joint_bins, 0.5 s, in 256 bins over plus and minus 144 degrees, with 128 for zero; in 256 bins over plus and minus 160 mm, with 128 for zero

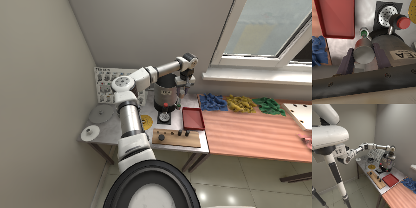R joints -20 93 89 83 88 91 110, 782 -221 237, 0 0 -100, -12 99 0, 41. Torso joints 672. Base. Camera 249 -7 742, 67 -5 -74, -8 -100 0

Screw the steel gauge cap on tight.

128 128 128 128 128 128 146 118 128 128 128 128
